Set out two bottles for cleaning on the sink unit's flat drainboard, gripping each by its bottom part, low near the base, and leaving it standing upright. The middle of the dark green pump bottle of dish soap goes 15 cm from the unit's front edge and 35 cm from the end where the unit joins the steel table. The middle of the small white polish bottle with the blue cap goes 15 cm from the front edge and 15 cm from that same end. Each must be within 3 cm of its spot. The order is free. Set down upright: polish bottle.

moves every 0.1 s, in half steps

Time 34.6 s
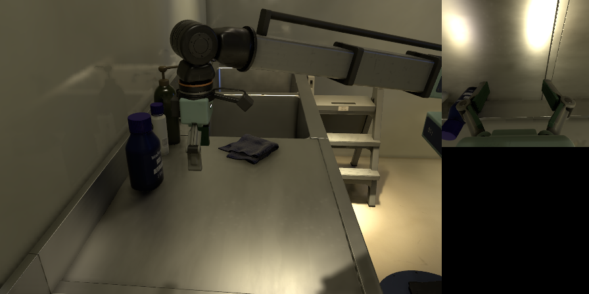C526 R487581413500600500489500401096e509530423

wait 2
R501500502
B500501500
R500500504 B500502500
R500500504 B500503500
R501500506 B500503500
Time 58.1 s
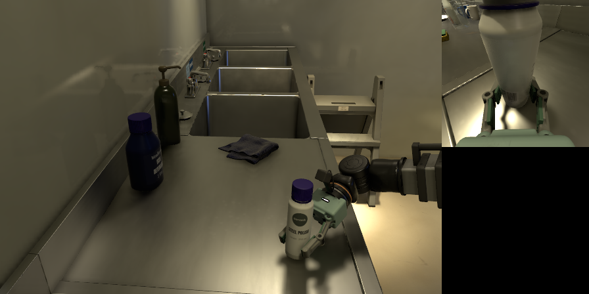C526 R536626399429534438434500575047e596599421

hold
hold
hold
R500502500500500500540
R500500500500500500540
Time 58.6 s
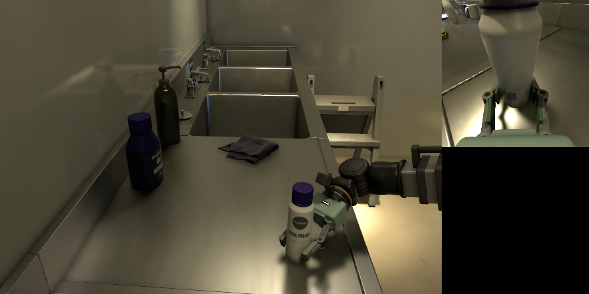C526 R536627399429534438434500575047e596601420

R500500500500500500540
R500500500500500500540
R500500500500500500529
R502498504
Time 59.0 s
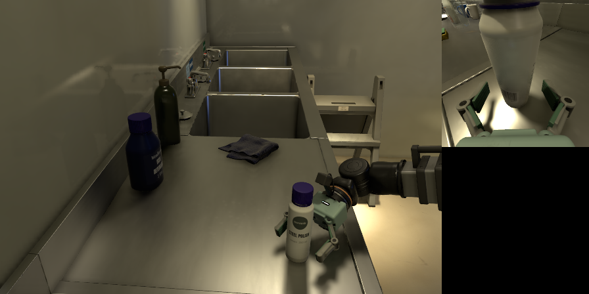C526 R536627399429534438434500575096e596601420

R513496512
R526492525
R541486546
R544480570500502500500
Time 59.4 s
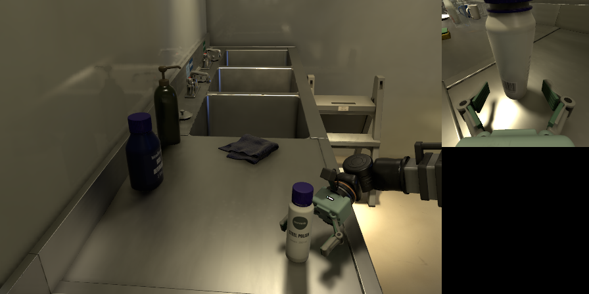C526 R540626403429534438434500575096e598600423

R525480597500506500500
R493484618500510500500
R463490631500512500500
R446492637500514500500
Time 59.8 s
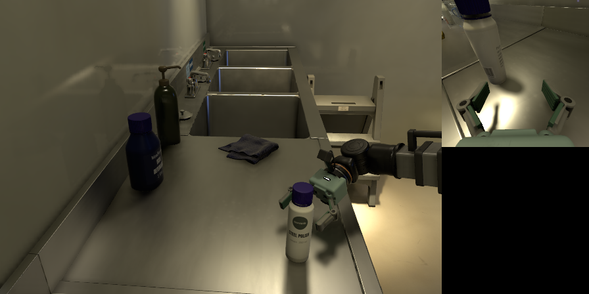C526 R539623421426534442438500578096e600598435

R440492638500514500500
R438492639500516500500
R438492639500516500500
R438492639500516500500
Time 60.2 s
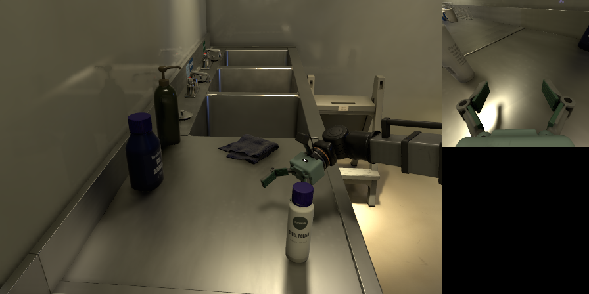C526 R529622443422534448444500583096e592598453

R438492639500516500500
R438494639500516500500
R438494639500516500500
R438492639500516500500
